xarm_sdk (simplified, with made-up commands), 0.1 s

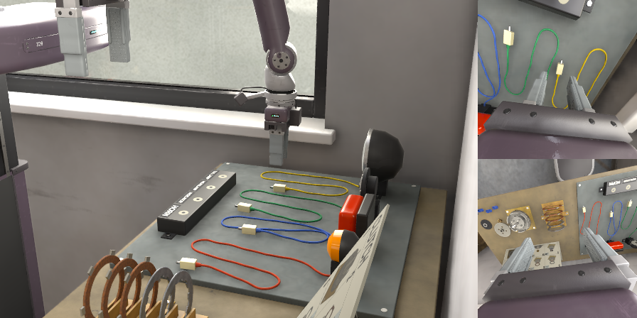R 357 -235 394, 0 0 -100, 0 100 0, 94. L 456 292 89, -2 0 -100, -8 100 0, 40. Base. Camera 801 -902 531, -33 88 -34, 94 34 -1
right.set_servo_cartesian([357.5, -235.2, 393.6, -180.0, -0.1, -180.0])
right.set_gripper_position(850)
left.set_servo_cartesian([455.9, 291.9, 88.6, -179.9, -1.1, -175.7])
left.set_gripper_position(362)
base.move(0.0, 0.0, 0.0)

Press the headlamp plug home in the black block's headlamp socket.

right.set_servo_cartesian([356.8, -235.2, 393.7, -180.1, -0.2, -180.0])
left.set_servo_cartesian([461.4, 297.3, 76.9, -179.4, -9.5, -176.2])
